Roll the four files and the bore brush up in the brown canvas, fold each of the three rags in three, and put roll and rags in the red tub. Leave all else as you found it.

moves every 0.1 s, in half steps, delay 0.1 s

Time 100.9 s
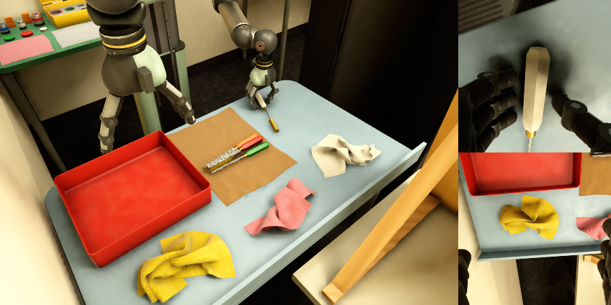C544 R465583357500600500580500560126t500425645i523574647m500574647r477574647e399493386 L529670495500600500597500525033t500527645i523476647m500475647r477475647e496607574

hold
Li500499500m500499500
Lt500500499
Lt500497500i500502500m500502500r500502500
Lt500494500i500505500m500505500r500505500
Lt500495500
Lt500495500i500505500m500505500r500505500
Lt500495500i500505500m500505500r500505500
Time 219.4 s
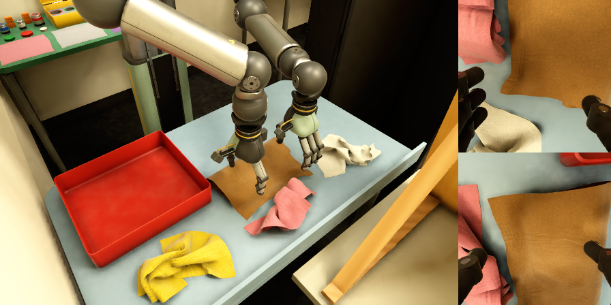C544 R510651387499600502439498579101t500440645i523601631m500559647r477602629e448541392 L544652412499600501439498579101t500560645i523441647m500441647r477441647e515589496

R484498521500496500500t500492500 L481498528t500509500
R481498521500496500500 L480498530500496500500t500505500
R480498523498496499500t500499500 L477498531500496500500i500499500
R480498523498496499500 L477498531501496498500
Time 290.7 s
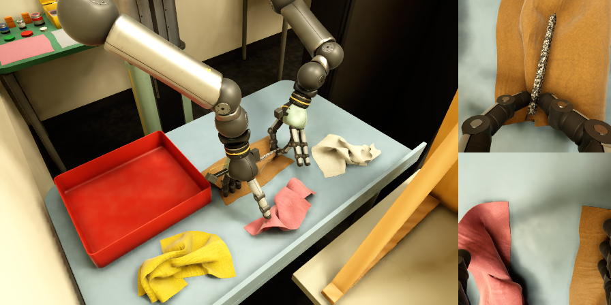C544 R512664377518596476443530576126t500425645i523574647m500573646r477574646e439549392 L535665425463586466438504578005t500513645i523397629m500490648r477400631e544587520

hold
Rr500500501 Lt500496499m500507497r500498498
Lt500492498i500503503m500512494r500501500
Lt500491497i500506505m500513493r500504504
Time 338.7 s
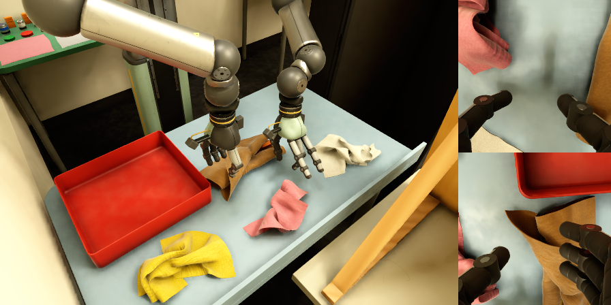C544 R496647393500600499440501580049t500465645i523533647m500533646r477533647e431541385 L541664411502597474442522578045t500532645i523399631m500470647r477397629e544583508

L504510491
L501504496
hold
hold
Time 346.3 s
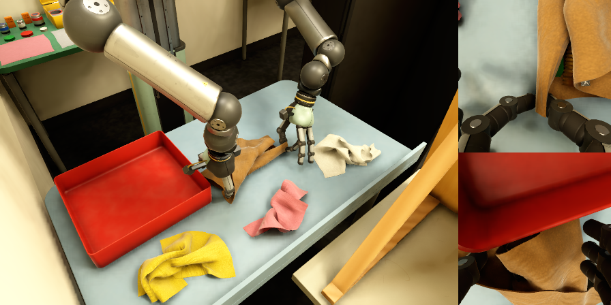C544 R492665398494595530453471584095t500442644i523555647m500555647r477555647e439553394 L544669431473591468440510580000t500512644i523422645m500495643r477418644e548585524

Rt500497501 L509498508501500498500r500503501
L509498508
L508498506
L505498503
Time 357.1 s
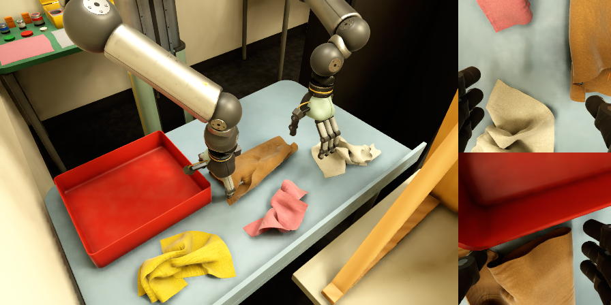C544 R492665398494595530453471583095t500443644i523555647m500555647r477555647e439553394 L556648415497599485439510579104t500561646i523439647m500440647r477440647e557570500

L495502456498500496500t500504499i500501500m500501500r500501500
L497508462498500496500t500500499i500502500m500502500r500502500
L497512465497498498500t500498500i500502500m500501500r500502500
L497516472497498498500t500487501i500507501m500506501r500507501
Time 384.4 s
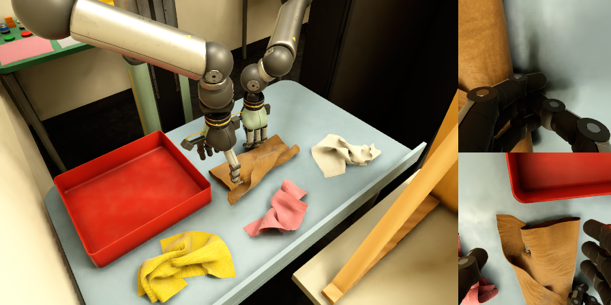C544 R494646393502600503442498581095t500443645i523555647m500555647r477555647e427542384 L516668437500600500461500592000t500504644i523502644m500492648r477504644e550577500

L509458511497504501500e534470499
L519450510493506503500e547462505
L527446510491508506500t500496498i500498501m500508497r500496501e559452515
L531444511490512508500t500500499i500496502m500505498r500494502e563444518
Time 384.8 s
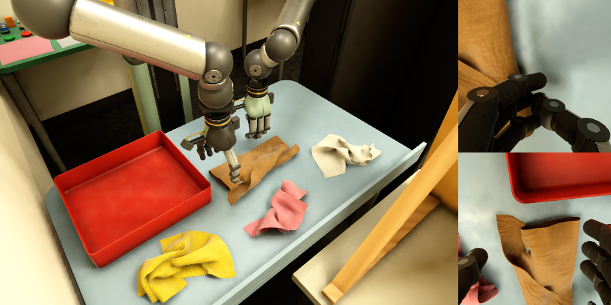C544 R494646393502600503442498581095t500443645i523555647m500555647r477555647e427542384 L519658439499600497464503593000t500504644i523502644m500492648r477503644e557572502

L528452509491512506500t500501500i500496502m500504498e553446514
L517468507494508506500e537460510
L509482504m500504498e519478503
Le506492499
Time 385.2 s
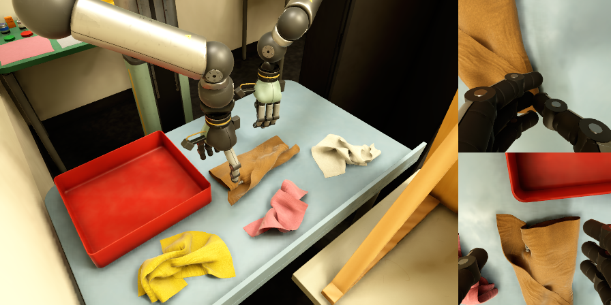C544 R495646393502600503442498581095t500443645i523555647m500555647r477555647e427542384 L524650440494599491471507595000t500507644i523498646m500492648r477498646e568561505

hold
hold
Li500499500r500499500
Lt500507503i500486505m500494503r500486505
Lt500530508i500451507m500473506r500451507
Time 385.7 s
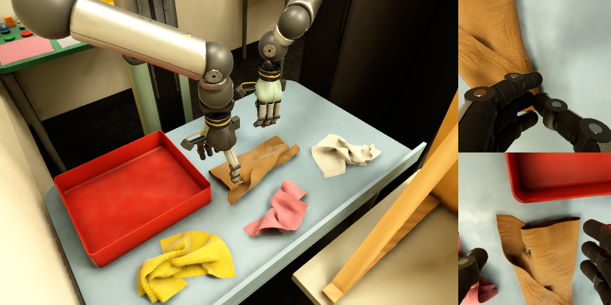C544 R494646393502600503442498581095t500443645i523555647m500555647r477555647e427542384 L525649440494599491471507595000t500507644i523498646m500493648r477498646e569560506

Lt500551506i500429499m500451504r500429499
Lt500556500i500421481m500449499r500421482
Lt500544495i500447480m500463496
Lt500528493i500472485m500475493
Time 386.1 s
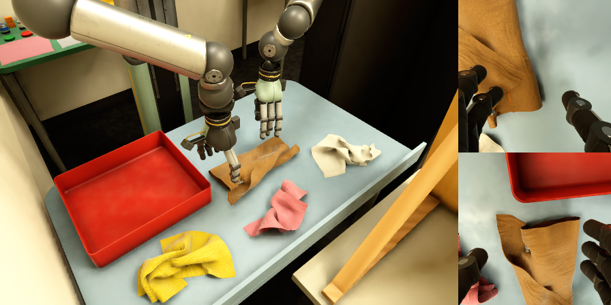C544 R494646393502600503442498581095t500443645i523555647m500555647r477555647e427542384 L525649440494599491471507595079t500547652i523431649m500451653r477431649e569560506

Lt500515495i500487491m500487495r500488491
Lt500508497i500491493r500492493
R497498501 L498498499t500502498m500499499r500494495
R496494492498500499500 L498496489498498499500t500497499m500504500
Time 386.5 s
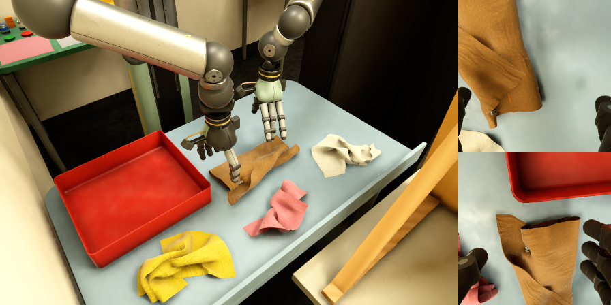C544 R494646393502600503442498581095t500443645i523555647m500555647r477555647e427542384 L525649440494599491471507595126t500574646i523401632m500427647r477401632e569560506

R492490483497500498500 L498490474497496498500t500493499m500508500
R488486471494498498500 L498486453497492498500t500491499m500510499
R483482460494496498500 L497482436495488497500t500490499m500510499
R479480452492496497500 L495482425495486497500t500491500m500510500
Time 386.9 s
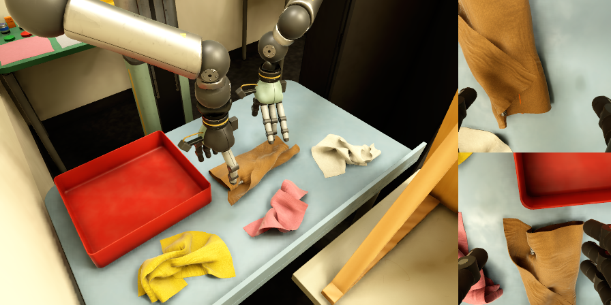C544 R493644389503600501441501581095t500443645i523555647m500555647r477555647e425541383 L524648434495599489468509594114t500567645i523397629m500435647r477397629e568560501

R477482451492498497500 L494482419493484496500t500493500m500510500
R478482454494498498500 L493484421492484497500t500494500m500511500
R480484458494498498500 L491488427492486497500t500494500m500511500
R482490466 L488496435492486497500t500493500m500511500
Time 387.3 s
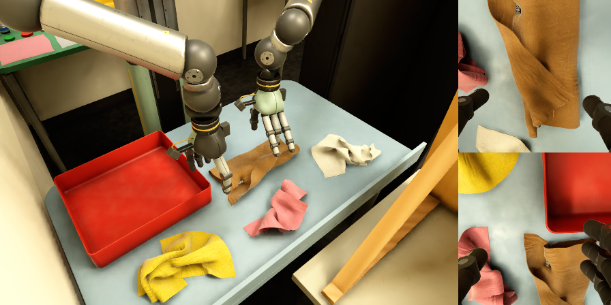C544 R489641380504600496440506580095t500443645i523555647m500555647r477555647e419537381 L524645419498599485459513590095t500559645i523397629m500446647r477397629e561559490

R481494471 L483504438492486497500t500492500m500512500
R481494471498500499500 L480510439491484496500t500491500m500512500
R482494469 L479516438491484496500t500491500m500512500e455498456
R483494472 L477520444492486497500t500491500m500512500
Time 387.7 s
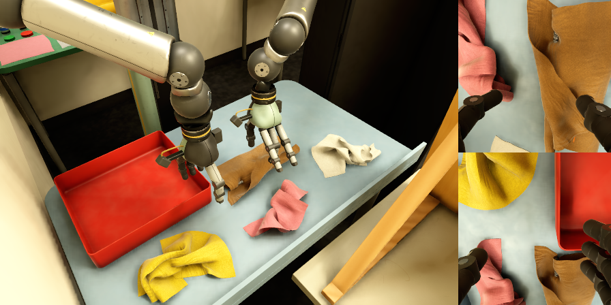C544 R485639371505600494439508579095t500443645i523555647m500555647r477555647e415535380 L520646402503598479448519583071t500551645i523397629m500462647r477397629e553559481

R486494478498500499500 L478522450492488497500t500491500m500505500
R490496486 L484524463494490498500t500491500m500505500
R493496493 L489524476496494499500t500491500m500503500
L493526488t500490500
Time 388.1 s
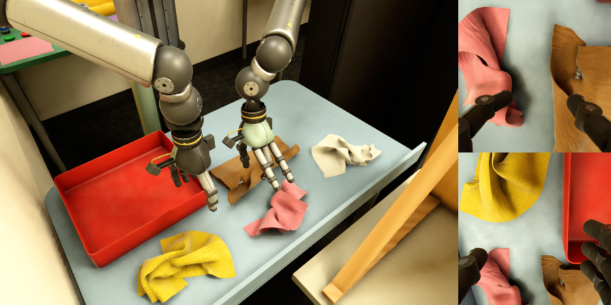C544 R482639365506600493439509579095t500443645i523555647m500555647r477555647e412534380 L516651390506597476441523577052t500541645i523397629m500471647r477397629e543559473

R501498503 L495530497497500501500
L497534501t500495499i500501501m500509498r500502501
L497538501i500500499m500501500r500500499
L496536499t500496499m500499500r500499499
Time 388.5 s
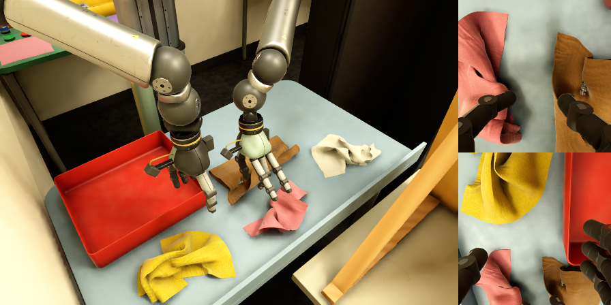C544 R481639365506600493439509579095t500443645i523555647m500555647r477555647e411534380 L515658388506597475440524576040t500532645i523397629m500475646r477398630e538561472

R499498502 L497532501
L499522502t500497500i500498498
L501516503i500498498
L504508508
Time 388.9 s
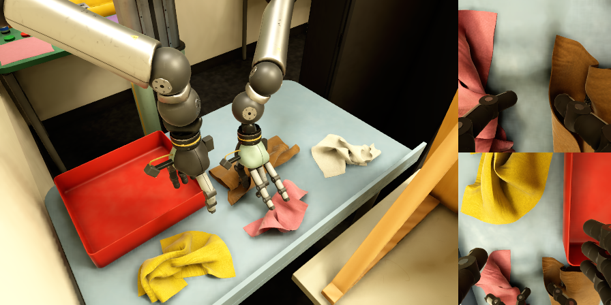C544 R481639365506600493439509579095t500443645i523555647m500555647r477555647e411534380 L514665387506597475440524576037t500529645i523401632m500475646r477397628e534563471

L513500513
L520498520i500498498
L527498525
L528498526e529496514
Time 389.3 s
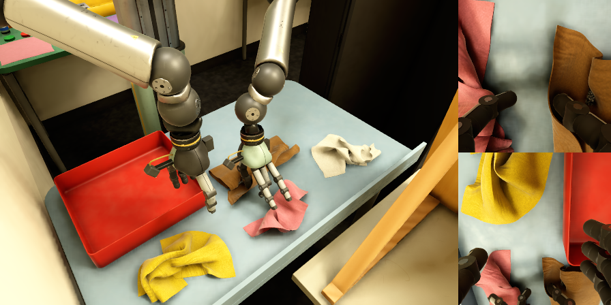C544 R481639365506600493439509579095t500443645i523555647m500555647r477555647e411534380 L516666389507596474440524576036t500528645i523402633m500474646r477397629e536564473

L528496526i500498498
L525496524
L522496524i500497497
L522494524i500495496
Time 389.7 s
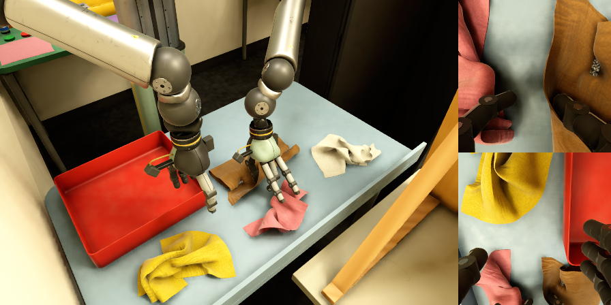C544 R481639365506600493439509579095t500443645i523555647m500555647r477555647e411534380 L523666394507596474440524576036t500528645i523405635m500474646r477397629e543564477

L522492524
L522490524i500496496
L522490524i500496496
L523486527i500496496
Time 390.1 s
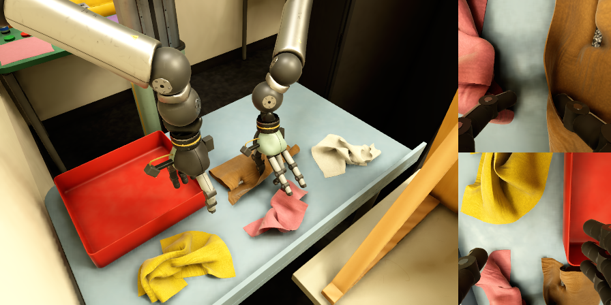C544 R481639365506600493439509579095t500443645i523555647m500555647r477555647e411534380 L527665398506596474440524576036t500528645i523401633m500474646r477397629e549564482

L525484531
L525482531e532488521
L526480529
L521482523
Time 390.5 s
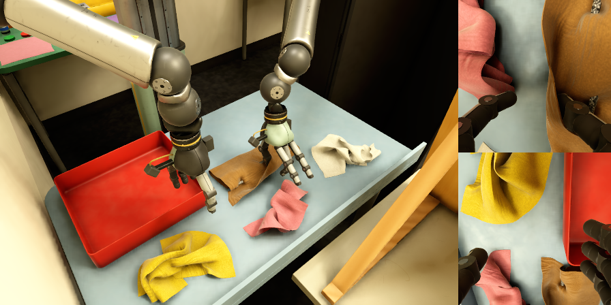C544 R481639365506600493439509579095t500443645i523555647m500555647r477555647e411534380 L532663404506596474440524576036t500528645i523398629m500474646r477397629e556563488

L513486516
L506492509
hold
hold
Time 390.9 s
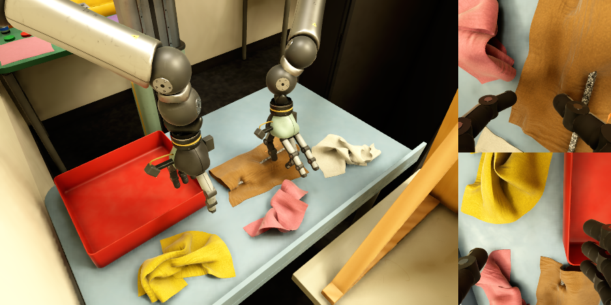C544 R481639365506600493439509579095t500443645i523555647m500555647r477555647e411534380 L536659408506596474440524576036t500528645i523398629m500474646r477397629e560562491

hold
hold
L501498506
hold
hold
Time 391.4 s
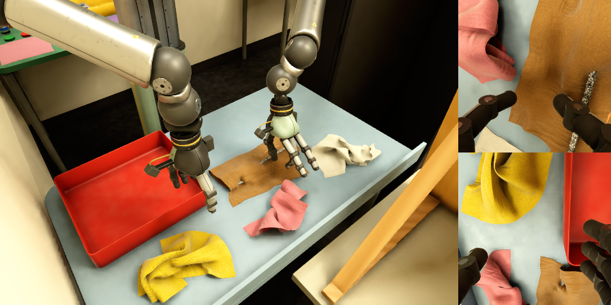C544 R481639365506600493439509579095t500443645i523555647m500555647r477555647e411534380 L536659408506596474440524576036t500528645i523398629m500474646r477397629e560562492

hold
L512500503504498501500t500497500m500502500
L524502507509498504500i500501501m500504499r500501501
L538504508514498504500t500499500i500499500m500501500
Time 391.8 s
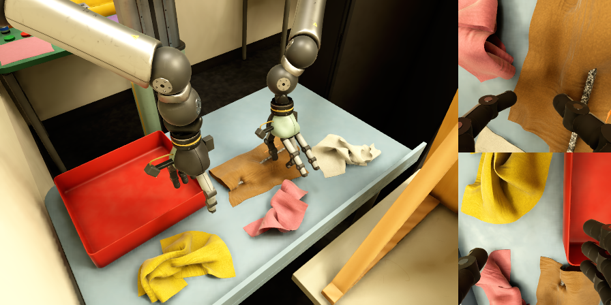C544 R481639365506600493439509579095t500443645i523555647m500555647r477555647e411534380 L537660409506597476440523576035t500527645i523398629m500475646r477397629e560561491

L546506511517496507500t500499500m500502500
L541508510517496507500t500495499i500503502m500507498r500503502
L534508510518496505500t500499500i500501501m500502500r500499500
L519512510515496503500m500498501
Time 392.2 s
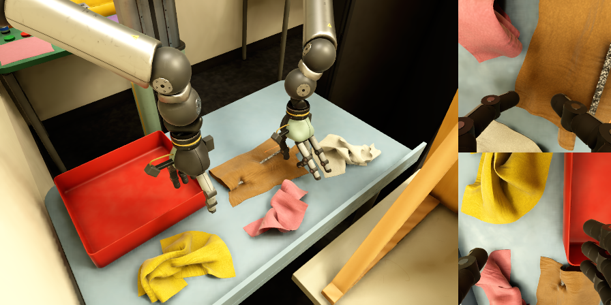C544 R481639365506600493439509579095t500443645i523555647m500555647r477555647e411534380 L545661410503599486437513577031t500526645i523397629m500477646r477398630e558559487

L511516509512496501500i500498499
L504520508507498500500
L502520504506498499500
L502522504
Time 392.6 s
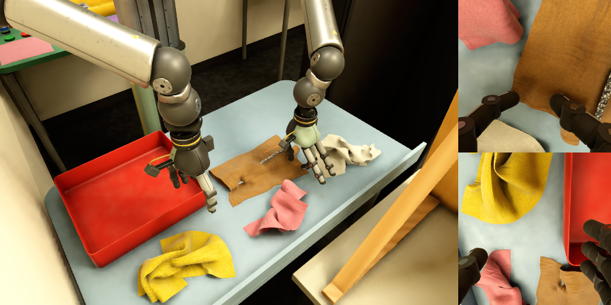C544 R481639365506600493439509579095t500443645i523555647m500555647r477555647e411534380 L549665412501600497435503576030t500524644i523397629m500477647r477398629e553559481

L501522503
L499518504
L499512504
L499506504
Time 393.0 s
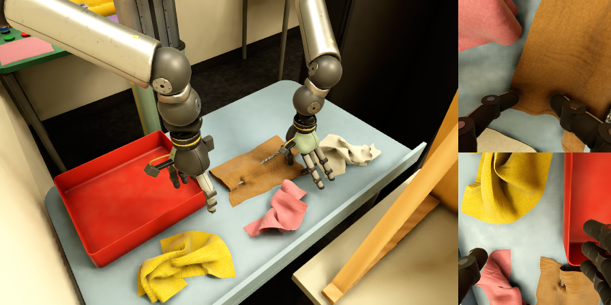C544 R481639365506600493439509579095t500443645i523555647m500555647r477555647e411534380 L549670412501600498434502575030t500524644i523398630m500477647r477398629e548560478

Lt500501501
hold
hold
Lt500498501m500504500
Lt500496501m500505500
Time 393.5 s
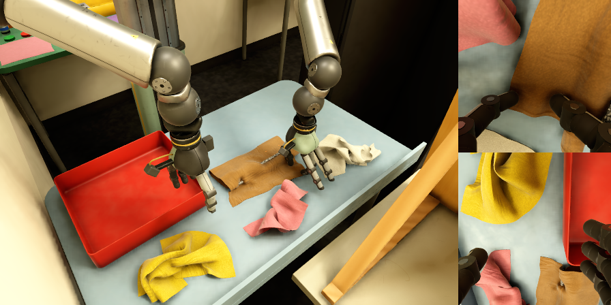C544 R481639365506600493439509579095t500443645i523555647m500555647r477555647e412534380 L549670412501600498435502576030t500524644i523399630m500476647r477398629e548560478

L501506503m500505500
L501506503t500495500m500505500
Lt500495500m500505500
Lt500495500m500505500
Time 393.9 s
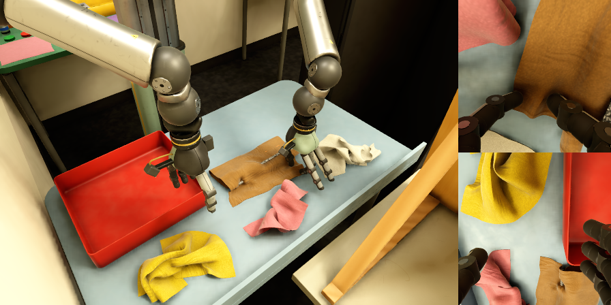C544 R481639365506600493439509579095t500443645i523555647m500555647r477555647e412534380 L549670412501600498435502576022t500521645i523399630m500481647r477398629e547560477

Lt500496500m500505500
Lt500496501m500505500
Lt500496501m500505500
Lt500496501m500505500
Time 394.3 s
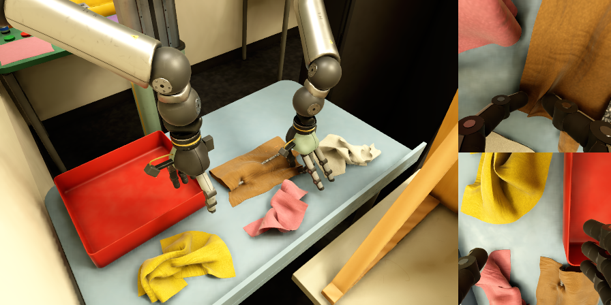C544 R481639365506600493439509579095t500443645i523555647m500555647r477555647e412534380 L549670412501600498435502576011t500516644i523399630m500487647r477398629e548560477

Lt500496500m500505500
Lt500495500m500506500
Lt500495500m500506500
Lt500500501m500506499
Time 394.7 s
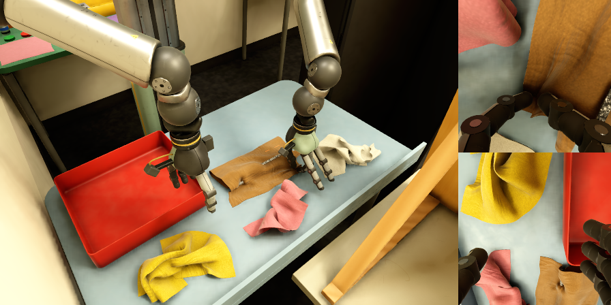C544 R481639365506600493439509579095t500443645i523555647m500555647r477555647e412534380 L549670412501600498435502576003t500512645i523399630m500491647r477398629e548560477

Lt500496498i500499499m500507497r500501501
Lt500492496i500502502m500513494r500504504
Lt500489495i500506505m500517492r500506505
Li500508506r500506505
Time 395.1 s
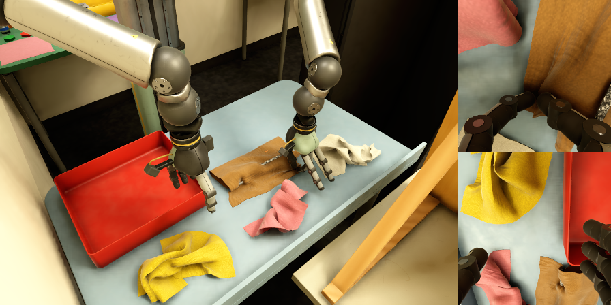C544 R481639365506600493439509579095t500443645i523555647m500555647r477555647e412534380 L549670412502600498435502576001t500511645i523399631m500493647r477398630e548560477

Li500508506r500506505
Li500507505r500506505
Li500507504r500507505
Li500507504
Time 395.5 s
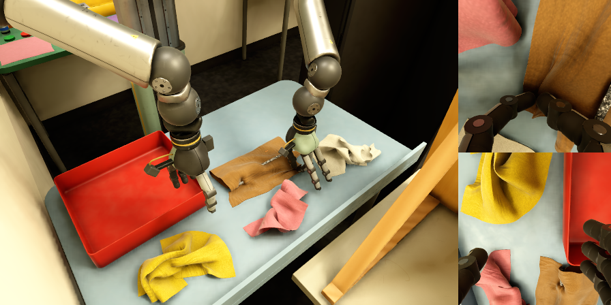C544 R481639365506600493439509579095t500443645i523555647m500555647r477555647e412534380 L549670412501600498435502576000t500511645i523408638m500493647r477405636e548560477

Li500506504
Li500507504r500504502
Li500505503r500505503
Li500502501r500505503
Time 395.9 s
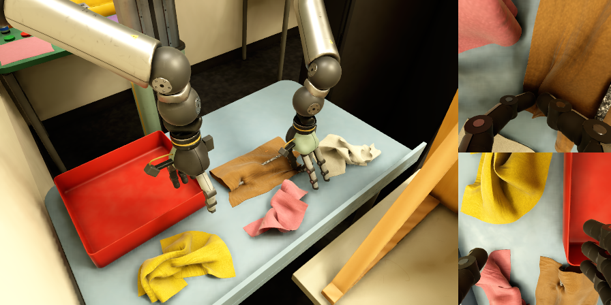C544 R481639365506600493439509579095t500443645i523555647m500555647r477555647e412534380 L549670412501600498435502576000t500511645i523415642m500493647r477411640e548560477

Li500501500r500505502
Lr500503501
Li500501500r500503501
Li500502501r500504502
Li500503501
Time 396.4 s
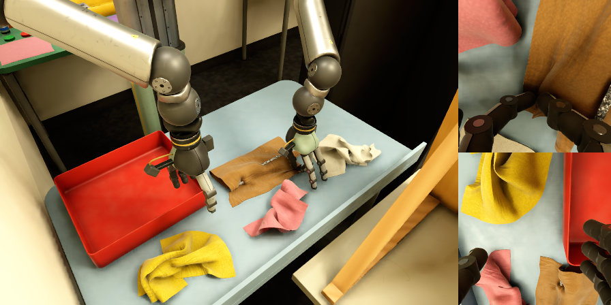C544 R481639365506600493439509579095t500443645i523555647m500555647r477555647e412534380 L549670412501600498435502576000t500511645i523420644m500493647r477419644e548560477

hold
L498498506497502501500
L496486507496502499500
L494468506491504499500
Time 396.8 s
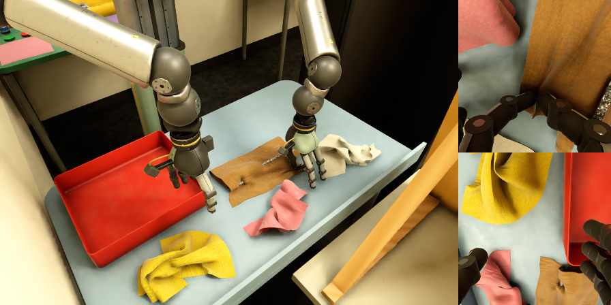C544 R481639364506600493439509579095t500443645i523555647m500555647r477555647e412534380 L549670412501600497435503576000t500511645i523423645m500494647r477422645e549560478

L492452504487504501500e549486538
L488446507486504500500
L483446508488504499500
L477448509489504498500
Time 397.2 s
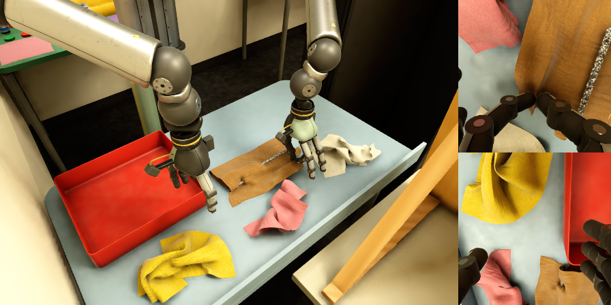C544 R481639365506600493439509579095t500443645i523555647m500555647r477555647e411534380 L547660413502599488438510577000t500511645i523423645m500494647r477422645e559559487

L474446507489502498500
L472448510491502499500
L470452513493502500500
L467456517494502501500
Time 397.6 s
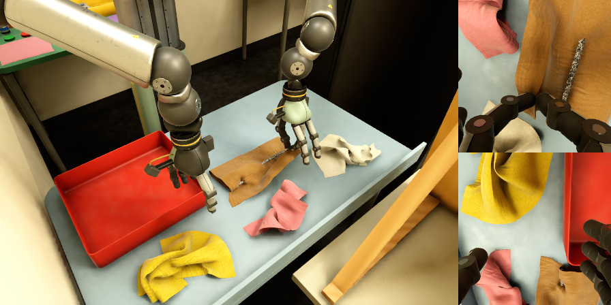C544 R481639365506600493439509579095t500443645i523555647m500555647r477555647e411534380 L541649414503598481439517578000t500510645i523423645m500494647r477422645e565557494

L462462521499504502500
L460464524499504502500e506492502
L455466528499504502500e508492503
L453472531499504502500
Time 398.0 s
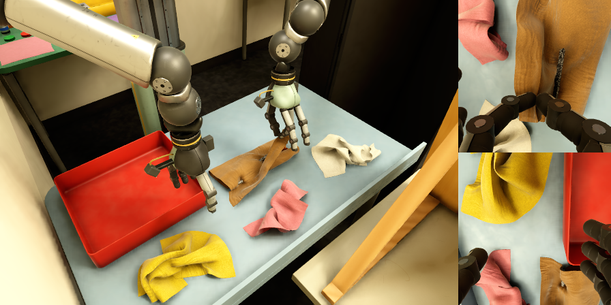C544 R481639365506600493439509579095t500443645i523555647m500555647r477555647e411534380 L533641418501598478441518578000t500510645i523423645m500495647r477422645e568556497

L452480533499502502500
L451490537499502504500
L453500538501502506500
L450508539503500507500
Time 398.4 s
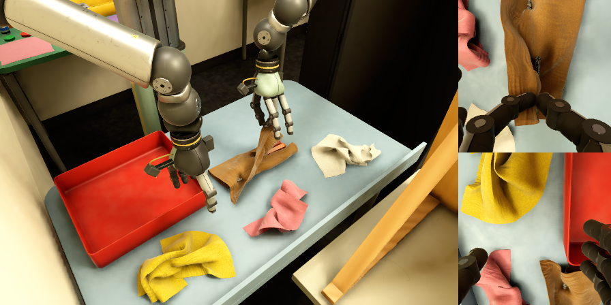C544 R481639365506600493439509579095t500443645i523555647m500555647r477555647e411534380 L522637426499597478442517580000t500510644i523423645m500495647r477422645e568557499

L450514539504500508500
L452518540504502508500
L456520538504502505500
L460524536502502504500
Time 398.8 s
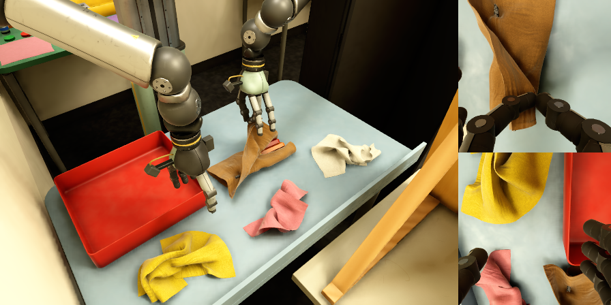C544 R481639365506600493439509579095t500443645i523555647m500555647r477555647e411534380 L512641434494598480442512580000t500508644i523423645m500497646r477422645e566561501

L465526535e491516511
L469530532500500500500e491516511
L469534532e488520511
L470536531e487522513
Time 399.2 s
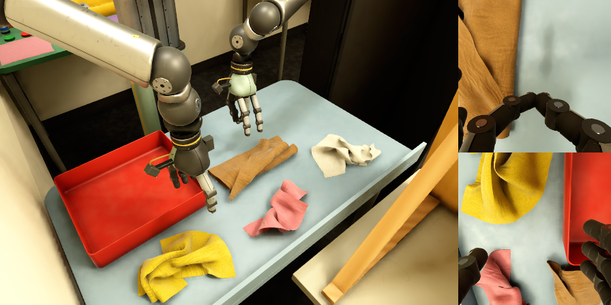C544 R481639365506600493439509579095t500443645i523555647m500555647r477555647e412534380 L504647441493598481442511581000t500508644i523423645m500496646r477422645e564565503

L473534526
L478528522t500494498i500503501m500509495r500503501
L485518516t500499500i500499500m500502499r500500499
L492510509i500494497r500494497
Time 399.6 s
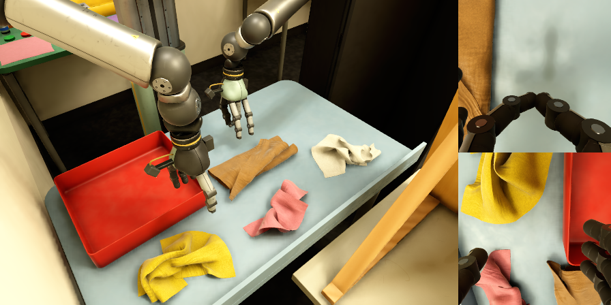C544 R481639365506600493439509579095t500443645i523555647m500555647r477555647e412534380 L499654445493598481442511581000t500509644i523423645m500496646r477423645e561570506

Lt500499499i500490495r500490495
Li500490495m500503498r500490495
Li500492496r500493496
Lr500495497
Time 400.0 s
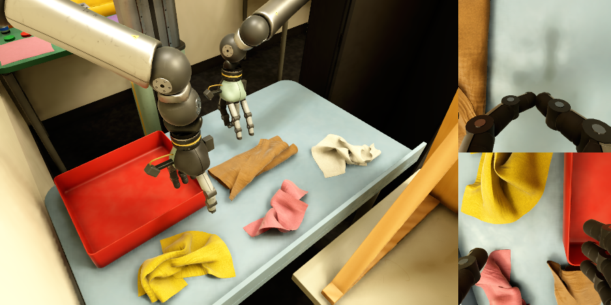C544 R481639365506600493439509579095t500443645i523555647m500555647r477555647e412534380 L498655446493598481442511581000t500510644i523415641m500495646r477415641e561571507

L504498505497500498500t500501500i500497498m500501499r500496498
L509496508494502494500t500508501i500493495m500492501r500492495
L517494511492504487500t500516501i500488491m500481501r500489492
L526494512487506480500t500518501i500488491m500479501r500489491
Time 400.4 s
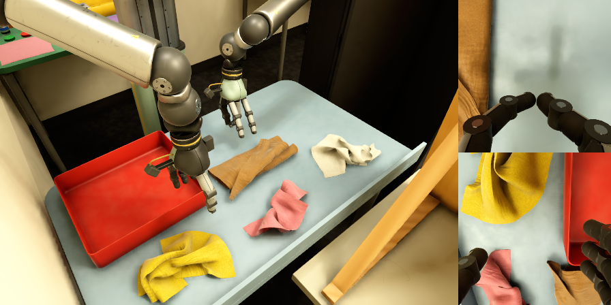C544 R481639365506600493439509579095t500443645i523555647m500555647r477555647e412534380 L500655447496598479443515581004t500513645i523407637m500491646r477407637e561570508

L529494514485508476500t500513500m500485500
L529494514483508475500r500496497
L528496509485506476500e516486505
L526500505485504476500t500501500m500500499e516478491
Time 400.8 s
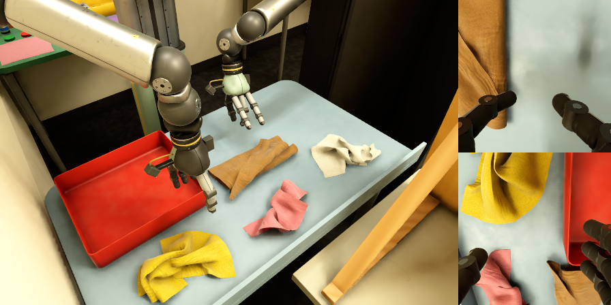C544 R481639365506600493439509579095t500443645i523555647m500555647r477555647e412534380 L506653449511594468452534581036t500528645i523397629m500474647r477397629e564569512

L526504500485504476500m500501500
L528508497485504476500
L528510494485502476500
L525510495487502477500
